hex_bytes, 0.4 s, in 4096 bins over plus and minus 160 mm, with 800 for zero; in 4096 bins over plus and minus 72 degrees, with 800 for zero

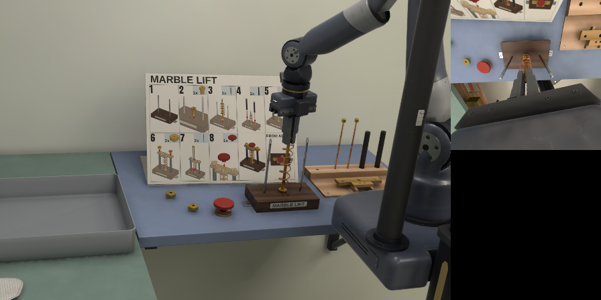R 215 626 1614, 1 100 0, 86 -1 51, 7. Base. Camera 805, 3 38 92, 100 -9 0

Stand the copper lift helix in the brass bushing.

804807876800800800FF7800800800
